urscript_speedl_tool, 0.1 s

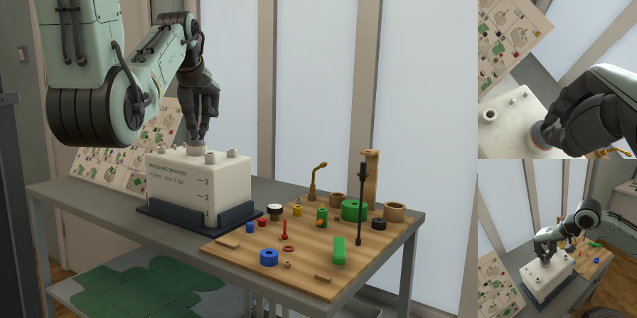R -104 174 980, 0 100 7, 29 -7 95, 0, tips 20 47 149, 31 68 150, 8 64 149, -13 52 67. Base. Camera 385, 0 24 97, 100 1 0

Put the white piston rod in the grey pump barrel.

speedl(in_tool([0.000, 0.000, 0.000, 0.00, 0.00, 0.00]), a=5)
rq_move(255)
set_thumb([-0.010, -0.025, 0.005])
set_index([0.005, 0.026, 0.006])
set_middle([0.000, 0.000, 0.000])
set_ring([0.000, 0.000, -0.009])
set_base([0.000, 0.000, 0.00])
